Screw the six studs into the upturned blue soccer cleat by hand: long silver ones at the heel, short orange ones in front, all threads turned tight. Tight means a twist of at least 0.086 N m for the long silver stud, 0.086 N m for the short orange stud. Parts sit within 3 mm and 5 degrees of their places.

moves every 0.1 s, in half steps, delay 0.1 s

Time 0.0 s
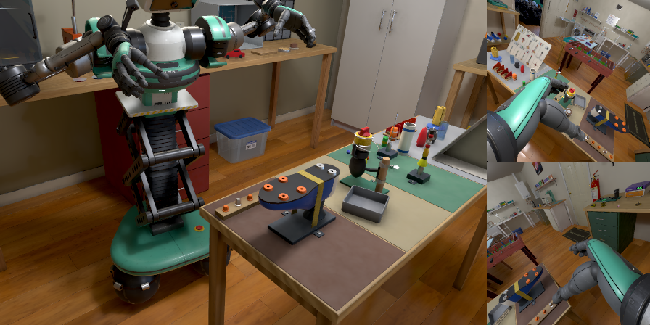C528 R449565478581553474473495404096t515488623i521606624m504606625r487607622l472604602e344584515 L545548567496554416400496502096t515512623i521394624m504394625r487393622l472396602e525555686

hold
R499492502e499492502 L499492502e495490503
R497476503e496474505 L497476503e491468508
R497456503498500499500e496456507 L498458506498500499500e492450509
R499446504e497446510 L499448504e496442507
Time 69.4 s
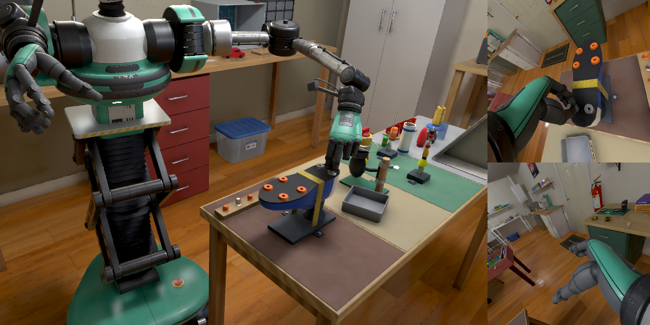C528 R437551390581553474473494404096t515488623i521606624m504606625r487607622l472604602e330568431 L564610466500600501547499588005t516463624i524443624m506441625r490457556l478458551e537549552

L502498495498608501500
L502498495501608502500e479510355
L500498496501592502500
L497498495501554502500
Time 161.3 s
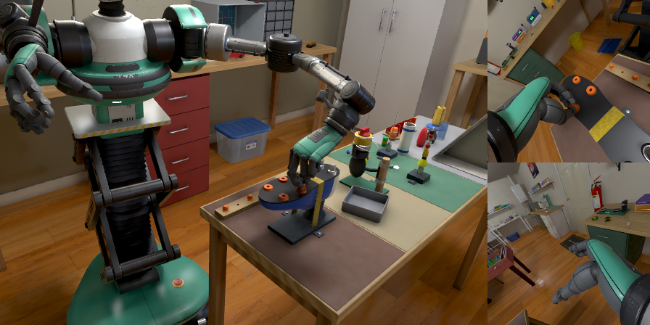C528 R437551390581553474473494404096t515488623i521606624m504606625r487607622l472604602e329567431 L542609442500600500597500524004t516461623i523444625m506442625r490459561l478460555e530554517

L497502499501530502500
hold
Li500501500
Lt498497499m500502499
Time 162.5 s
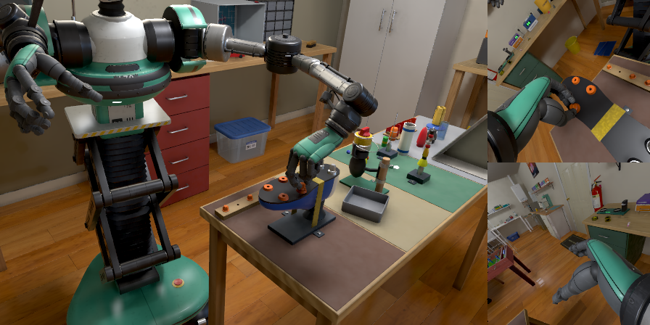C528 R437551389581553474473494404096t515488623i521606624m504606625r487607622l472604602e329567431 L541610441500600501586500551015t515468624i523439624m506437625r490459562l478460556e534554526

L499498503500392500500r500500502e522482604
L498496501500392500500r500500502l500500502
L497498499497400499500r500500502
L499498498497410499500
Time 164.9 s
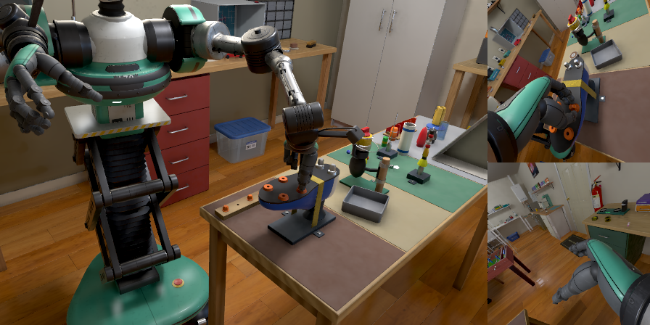C528 R437551390581553474473494404096t515488623i521606624m504606625r487607622l472604602e329567431 L542610441500600500475500403021t515471624i523435625m506436625r490460566l479461559e515547496

L502500499500502500500t500497500i500504500m500504500
L501500497500504500500
L500500500500508500500t500497500i500504500m500504500
L500498500500512500500t500497500i500505500m500504500
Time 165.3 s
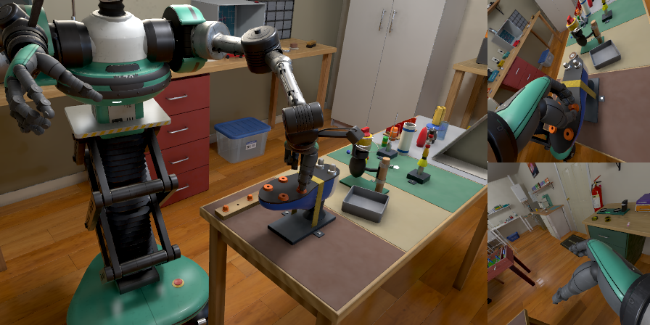C528 R437551389581553474473494404096t515488623i521606624m504606625r487607622l472604602e329567431 L542610441500600501472500404014t515468624i523439625m506439625r490460566l479461559e516547496

L501498502498528501500m500504500
L500500500498548501500t499497500i500504500m500501500
L500500500500576500500t499497501m500499500
L499500498500600500500e537460556
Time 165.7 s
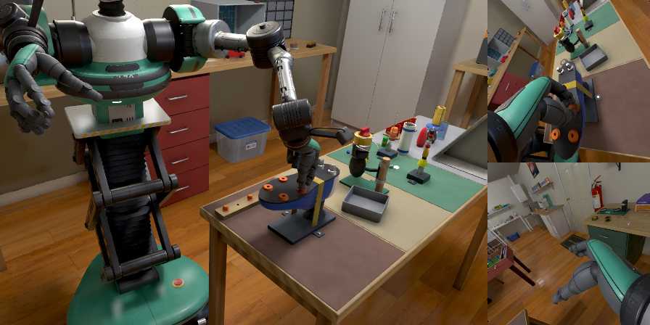C528 R437551390581553474473494404096t515488623i521606624m504606625r487607622l472604602e329567431 L542610441500600500442500419008t515466624i523443625m506441625r490460566l479461559e520543502

L498500501500612500500t500498499i500501499m500502499
L497500503500612500500t501492497i499504499m500506498r500499498l500500498
Re502500499 L497502503498612501500t501487495i499506498m500509497r500500497e541478589
L499500503499614503500t499494498i500502500m500504499l500500497
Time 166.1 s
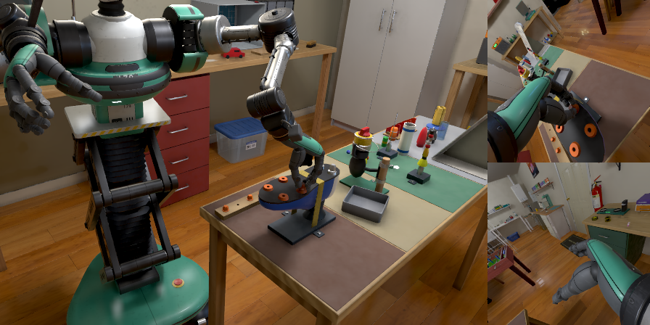C528 R436551389581553474473494404096t515488623i521606624m504606625r487607622l472604602e329567431 L541610440500600500403500476006t517464624i523446625m506442625r490460565l479461558e527538513

L499500503501614502500t498496498r500500497
L499502503500614500500i500498500l500499498e528508597
L499502503498614501500t498495499i500501500m500504499e525526601
L500500504499610503500
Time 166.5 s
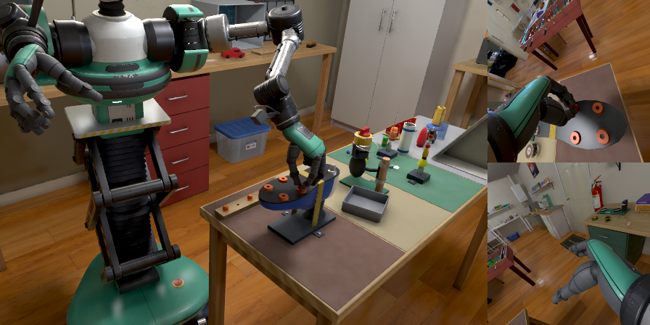C528 R437551390581553474473494404096t515488623i521606624m504606625r487607622l472604602e329567431 L541609441500600501423499563005t516464623i523446624m506442625r490460561l478460555e535538538

L502502504499600503500r500499500
L503502503499588503500m499506498
L503504503498582501500i499503499
L503504501498578501500t498495499r500500499
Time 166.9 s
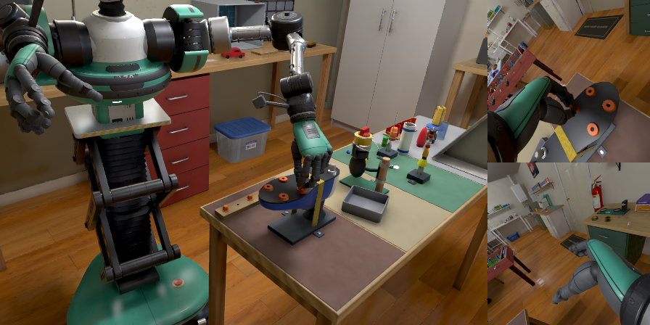C528 R437551390581553474473494404096t515488623i521606624m504606625r487607622l472604602e329567431 L541609441500600501472499596004t516463624i523447625m506442626r490459561l478460555e536542546

L503502501499578503500t499495498i500502499m500505498
L504502500499580503500l500500499e503544479
L504504500499588503500r499499499e502556462
L503504501500596504500r499499498l500500498
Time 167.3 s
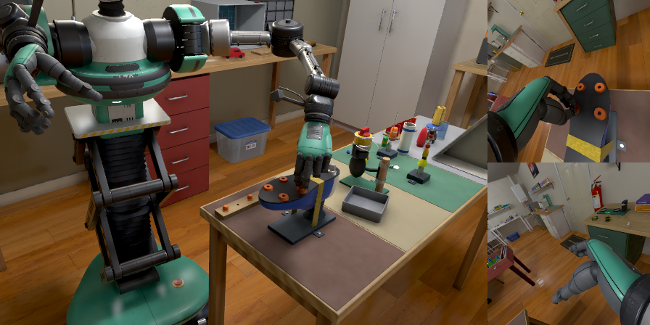C528 R437551390581553474473494404096t515488623i521606624m504606625r487607622l472604602e329567431 L541609441501600500537499593002t517462623i524448624m506443625r490459560l478460555e537550544

L503504501502606504500
L503504501501612502500t498496499
L502504499501614502500i499502499l501500501
L502504499502606504500i499503499m500505498r500500501e447504368
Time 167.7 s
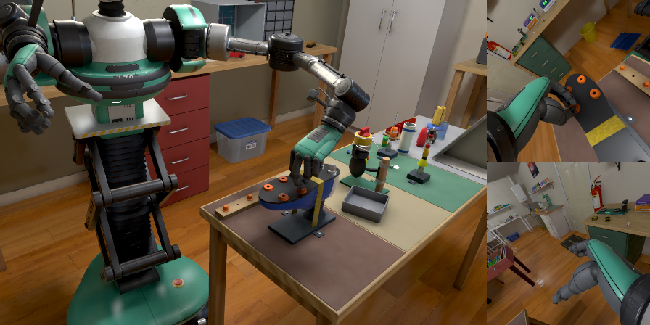C528 R436551390581553474473494404096t515488623i521606624m504606625r487607622l472604602e329567431 L542609441501600499587499549002t517462623i524447625m506443625r490458559l478460553e535555530

L500502500502568504500
hold
L500502500503504501500
L501502502
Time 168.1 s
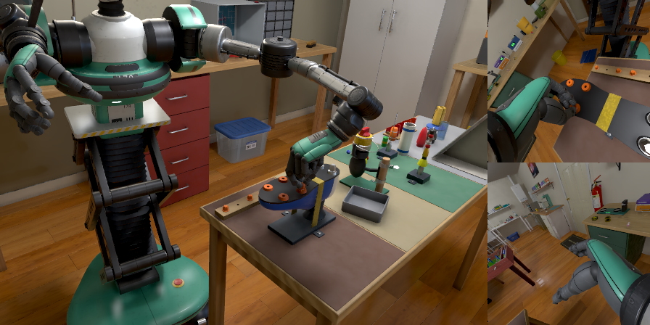C528 R437551389581553474473494404096t515488623i521606624m504606625r487607622l472604602e329567431 L542609441500600499599500511002t517462623i523447625m506443626r490458560l479460554e528555512

hold
Lt499497499i500502499m500504498
L500502500500498500500t500499500i500501500m500501500
L500502500500496500500t500501500i500499500m500499500
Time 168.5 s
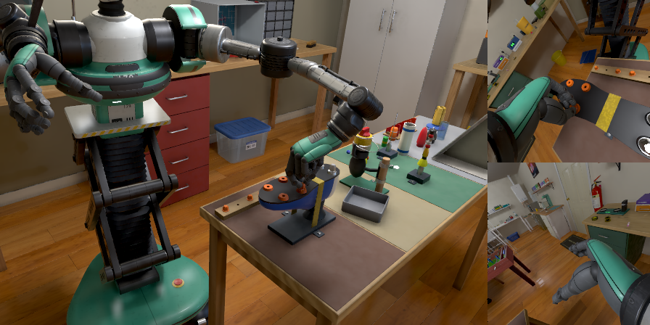C528 R436551389581553474473494404096t515488623i521606624m504606625r487607622l472604602e329567431 L541609441500600500599500511002t517462624i524448624m506443625r490458560l479460554e528555512

L500500500500490500500t500501500i500498500m500498500
L500500500501480502500t500502500i500497500m500498500
L500500500501460502500t500503500i500497500m500497500
L498500501500440500500t499507500i500492500m500493500r500500501l500500501
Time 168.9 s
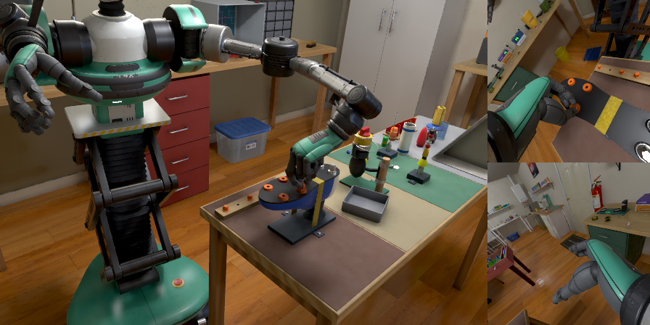C528 R437551389581553474473494404096t515488623i521606624m504606625r487607622l472604602e329567431 L542609441500600500597500526006t517464624i524445624m506441626r490458560l479460554e530555517

L498500501500416500500t499508501i500489501r500501503l500500502e535492599
L498500501500398500500t499505501i500489501m500496500r500502503
L498498501500392500500i500495501r500502503l500500502
L498498501498394501500t499500500i500500501r500501503l500500502
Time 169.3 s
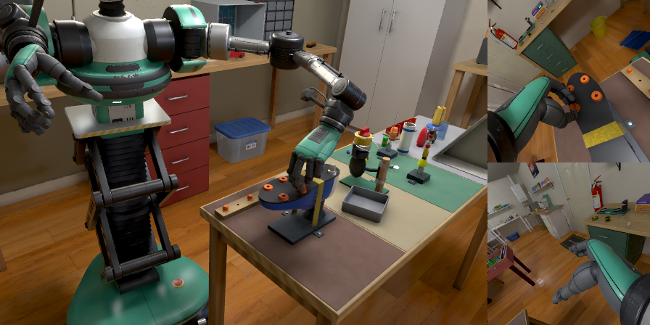C528 R437551390581553474473494404096t515488623i521606624m504606625r487607622l472604602e329567431 L542610442500600501559499581022t516471625i524434625m506435625r490460563l478460556e536553538

L497496499498402501500i500502500e504474566
L497498499498410501500
L497498499500414500500r500499501l500501501
L497502499500416500500
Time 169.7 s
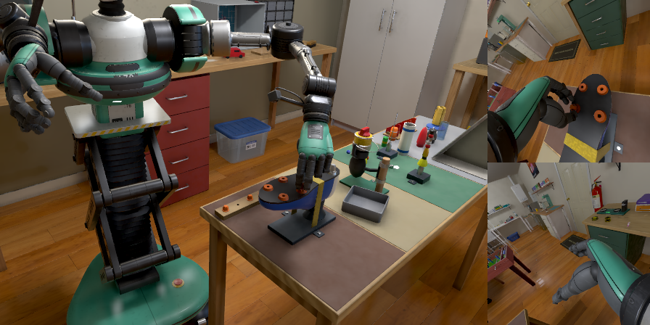C528 R437551390581553474473494404096t515488623i521606624m504606625r487607622l472604602e329567431 L541609441499600501497499600020t515471624i524436625m506435625r490460565l478460558e537549548

L501500497500416500500
L501500497500410500500l501500501
L501498497502398499500l501500501
L501498497502390499500
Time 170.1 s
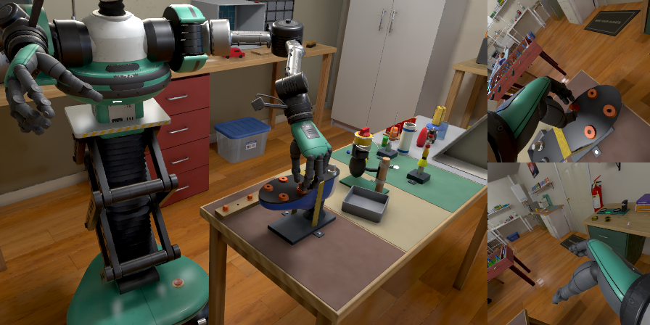C528 R437551390581553474473494404096t515488623i521606624m504606625r487607622l472604602e329567431 L541609441499600500437499578020t515471624i524436625m506435625r490459566l479461559e537547544

L503498497502386499500
L504500498502384499500e481496398
L502500499504384498500
L500502500504386498500e466504394
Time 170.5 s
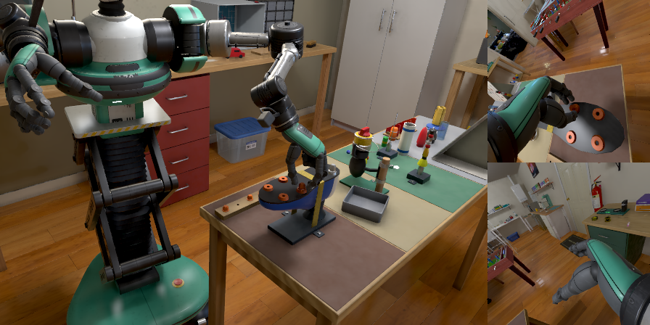C528 R437551390581553474473494404096t515488623i521606624m504606625r487607622l472604602e329567431 L542609441499600499402499518020t515471624i524436625m506435625r490459566l479461559e535547531

L500502500504386498500
L500502500502406499500
L498500501503448501500
hold
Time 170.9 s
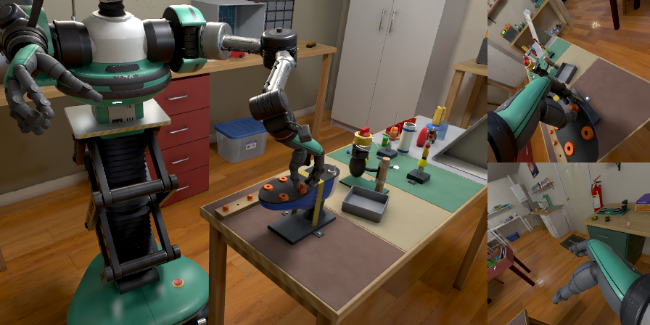C528 R437551389581553474473494404096t515488623i521606624m504606625r487607622l472604602e329567431 L542610440500600500415500448020t515471624i524436625m506435625r490459566l479461559e527550511

hold
hold
L498500501
Lt500498500i500502500m500503500
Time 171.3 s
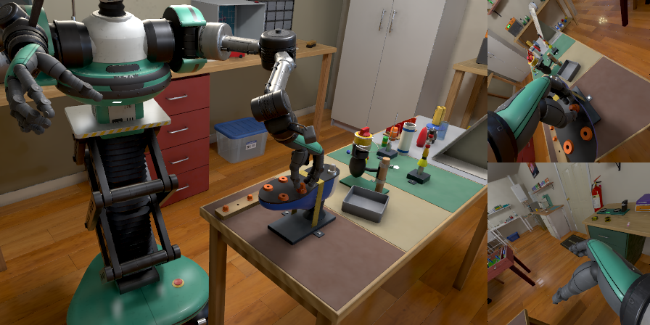C528 R437551390581553474473494404096t515488623i521606624m504606625r487607622l472604602e329567431 L542610441500600500415500447020t515471624i524436625m506435625r490459566l479461559e527550511

Lt500495500i500505500m500505500
L500500500500504500500m500505500
L500500500500506500500t500496500i500505500m500506500
L498500501500510500500t500496500i500504500
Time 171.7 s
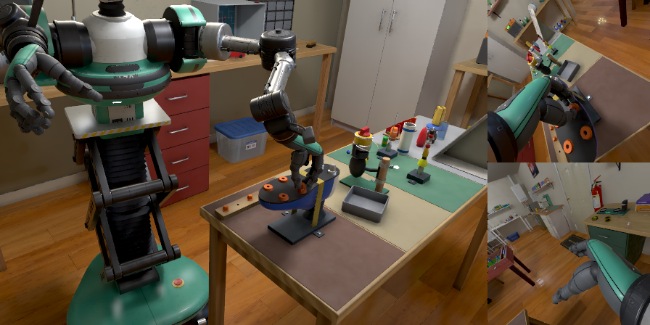C528 R437551390581553474473494404096t515488623i521606624m504606625r487607622l472604602e329567431 L541610441499600500414500449011t515466624i524441625m506440626r490459566l479461559e527550511

L498500501500526500500t500496499i500502500m500502499e509486520
L498500501500546500500t501492497i499503498m500504497r500500497l500500497
L498500501498570501500t500494498i499502499m500503498
L500500500498590501500t500492498i499504499m500506498r500500497l501500497
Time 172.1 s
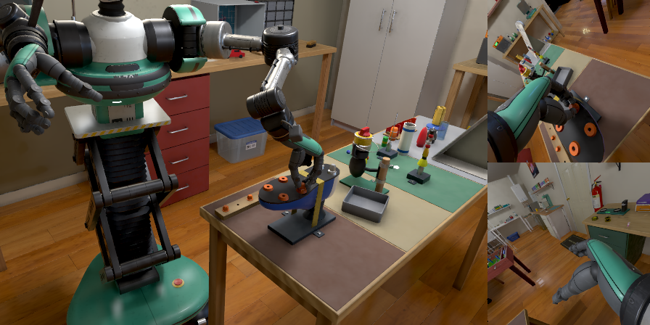C528 R437551389581553474473494404096t515488623i521606624m504606625r487607622l472604602e329567431 L541610441500600501404500470007t516464624i523443625m506441625r490459565l479461558e529548515

L500498500498600501500t500491498r500500497l501499498
L498500501498602501500t500489497i500504499m500507498l501499498e525498592
L498500501498604501500r500500497l500500498
L498500501500604500500m499507497r500500497l500500498
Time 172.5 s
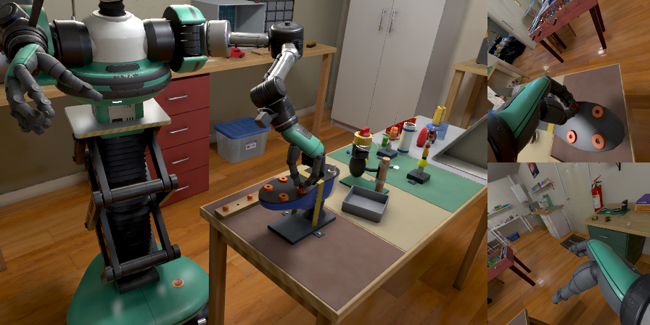C528 R437551390581553474473494404096t515488623i521606624m504606625r487607622l472604602e329567431 L541610441499600500409499540005t516463624i523445625m506442626r490459561l479460555e535547532

L500502500500602500500l500500498e507502572
L500502500498602501500t499490496r500499498l500499498
L500500500498596501500r500499498
L500500500498588501500l500499499
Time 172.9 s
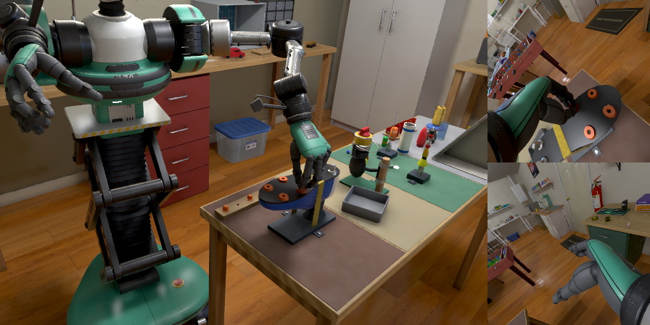C528 R437551390581553474473494404096t515488623i521606624m504606625r487607622l472604602e329567431 L541610441500600501467499594004t516463624i523446624m505442626r490459558l478459552e537548548

L502500499498584501500r500499498l500499499
L502500499498584501500t498489497
L500500500500584500500
L500500500500590500500r500499500
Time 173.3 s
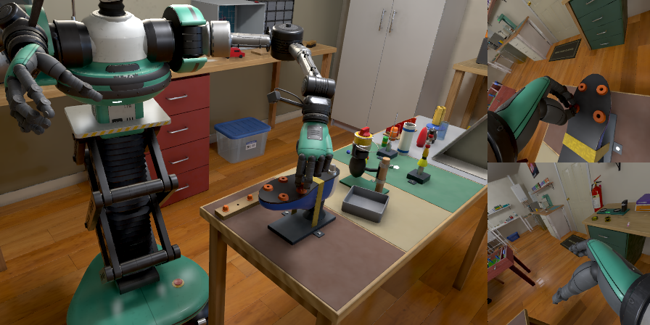C528 R436551390581553474473494404096t515488623i521606624m504606625r487607622l472604602e329567431 L541610442500600500525500597003t516463624i523446624m505443625r490458556l478458551e537551546

L502502499500598500500
L502502499498604501500t497489496m501507497
L502502499500606500500t497491496
L499502498500606500500t496492497i500501500m500506497
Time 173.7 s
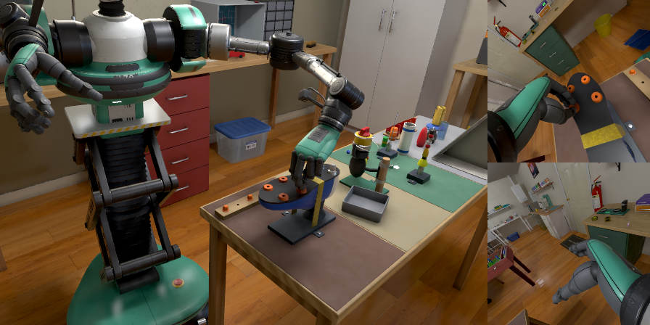C528 R437551390581553474473494404096t515488623i521606624m504606625r487607622l472604602e329567431 L542610442500600499583501556003t517462624i524446624m506442626r490457557l478458551e534556529

L499502498502600499500t496494498
L497500499503568501500t496493498m499507497r499499499
Lt496495498i499500500m500506497r499500500
Lt499494498i499501500m500504499r500500501l501501501
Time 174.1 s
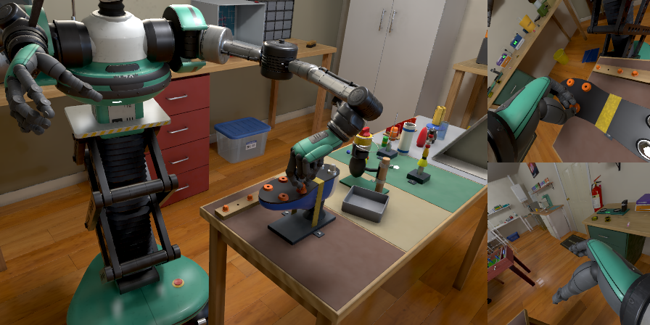C528 R437551389581553474473494404096t515488623i521606624m504606625r487607622l472604602e329567431 L542610441499600499599501512003t516463624i524446625m506444625r490457556l478458551e528557512

L498500501502502499500
hold
hold
L498500501502498499500
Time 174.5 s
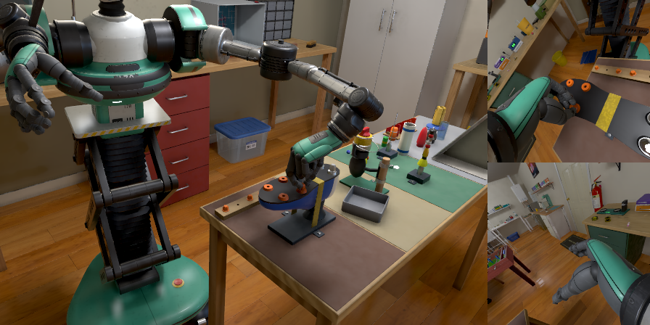C528 R437551390581553474473494404096t515488623i521606624m504606625r487607622l472604602e329567431 L542610441499600500599501511003t516463624i523446625m506444625r490457558l479459552e527557512

L500500500502496499500t499497499i500498500m500500499r500501501l500500501
L500500500500490500500t499502500i500493501m501495500r500502504l501501504
L498500501500480500500t499507500i501490500m501492500r500503505l501503504
L498498501500462500500t499508500i501490500m500492500r500501506l500501505e524494551
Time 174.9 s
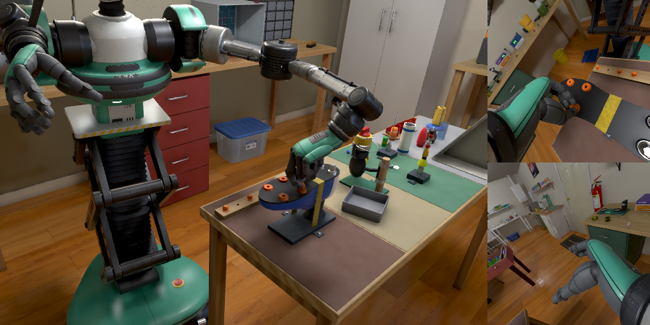C528 R437551390581553474473494404096t515488623i521606624m504606625r487607622l472604602e329567431 L541610441499600500598501519010t516465624i523441625m506440625r490459561l479460555e529557515

L500500500502440499500t499507500m500495500l500500504
L501498502500418500500t499503500i500498500r500499503
L499500503500404500500r500500502e530490607
L499498503499398498500
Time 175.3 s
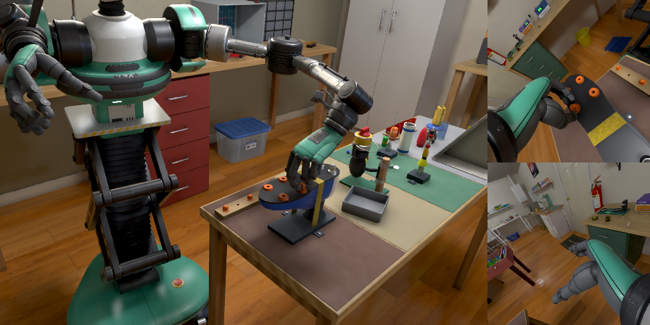C528 R437551389581553474473494404096t515488623i521606624m504606625r487607622l472604602e329567431 L541610441500600501575500566022t515472624i524435625m506435625r490459566l479461559e535555532

L498498501499396498500
L497498499498402501500
L497498499498408501500
L499500498500412500500
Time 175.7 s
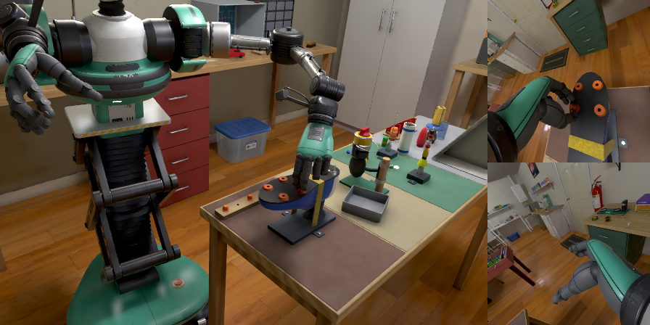C528 R437551390581553474473494404096t515488623i521606624m504606625r487607622l472604602e329567431 L541610441500600501522499597021t515472624i524435625m506435625r490460566l479461559e537553545

L499500498500414500500e500482513
L499500498500412500500
L499500498499404498500e501502482
L499500498499410498500
